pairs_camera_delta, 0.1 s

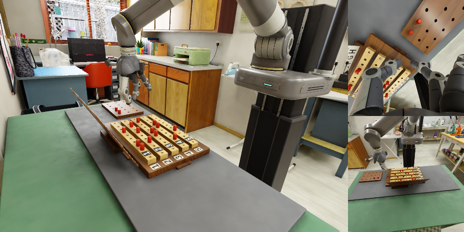R -180 -78 808, -3 90 44, 31 -41 86, 21, tips 0 -23 176, 30 125 157, 0 21 178, -30 121 160. Camera 362, 6 -93 -37

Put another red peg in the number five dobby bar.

position x=-43 y=-13 z=+32 rotation rx=+0.0 ry=-0.2 rz=+0.5 grip=+1 thumb thumb_x=+0 thumb_y=+0 thumb_z=+0 index index_x=+0 index_y=-1 index_z=+1 middle middle_x=+0 middle_y=+0 middle_z=+0 ring ring_x=+0 ring_y=+4 ring_z=-4
